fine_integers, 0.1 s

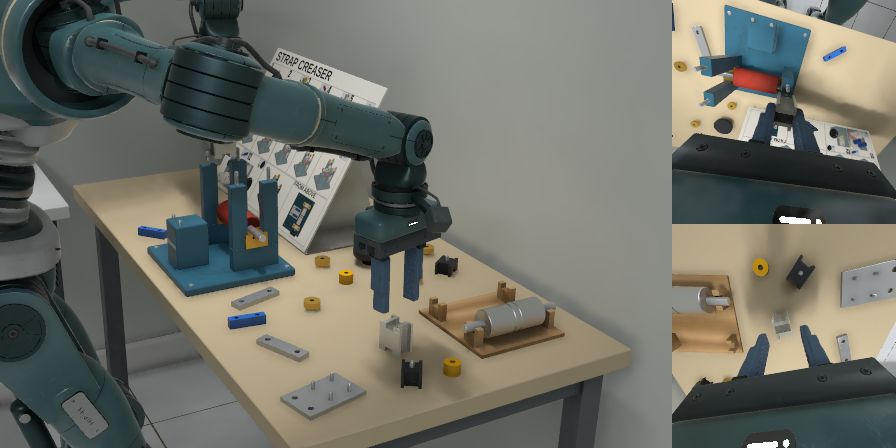R 369 -451 80, 1 0 -100, -97 -24 -1, 44. L 306 -20 198, -1 0 -100, 0 100 0, 25. Base. Camera -207 -1340 576, 45 82 -35, 88 -48 1
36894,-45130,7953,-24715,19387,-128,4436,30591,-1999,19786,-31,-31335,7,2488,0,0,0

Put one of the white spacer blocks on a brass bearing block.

36892,-45129,7955,-24716,19386,-129,4435,30520,-1932,19166,-36,-31336,8,1674,-6,-3,0
